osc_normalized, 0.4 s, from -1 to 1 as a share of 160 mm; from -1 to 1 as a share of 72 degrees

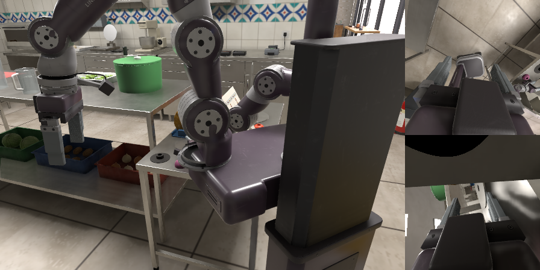R 638 11 746, 98 -13 -17, -17 2 -98, 64. L 126 479 1074, 2 10 -99, 93 -36 -1, 94. Base. Camera -462 423 1328, 83 -37 -41, -41 -91 -3

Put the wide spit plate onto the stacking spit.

[0.085, -0.012, -0.006, -0.001, 0.001, -0.001, 0.68, 0.000, 0.000, 0.000, 0.000, 0.000, 0.000, -1.00, 0.000, 0.000, 0.000]
